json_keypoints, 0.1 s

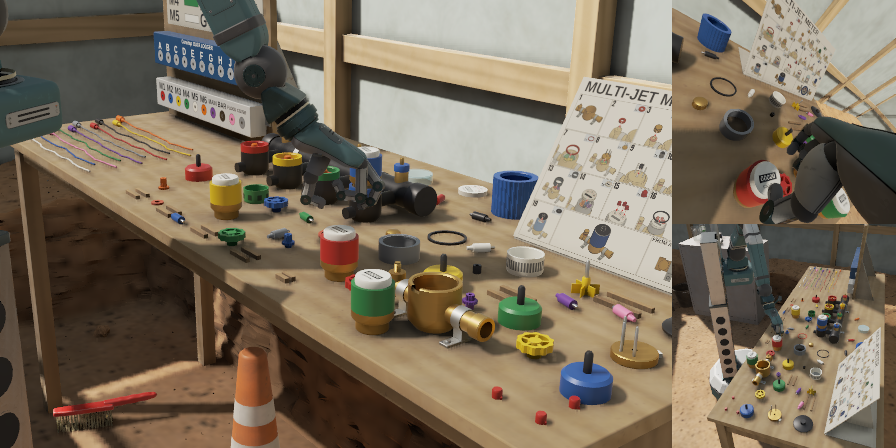R 206 -540 105, 0 -1 -100, 24 -97 1, 30, tips 16 16 107, 16 78 107, 6 43 74. Base. Camera -943 -1023 504, 87 37 -32, 39 -92 1
{"arm": {"points": [205.8, -539.1, 224.9, 199.9, -515.9, 104.7, 211.7, -564.3, 105.1], "thumb": [16.3, 15.8, 106.9], "index": [15.9, 77.9, 107.4], "middle": [6.4, 43.5, 74.0]}, "base": [0.0, 0.0, 0.000]}

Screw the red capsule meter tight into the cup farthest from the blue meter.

{"arm": {"points": [205.7, -539.1, 224.9, 198.8, -511.1, 104.7, 213.0, -569.1, 105.1], "thumb": [19.3, 6.8, 118.9], "index": [14.9, 89.9, 121.3], "middle": [6.4, 43.5, 74.1]}, "base": [0.0, 0.0, -0.001]}
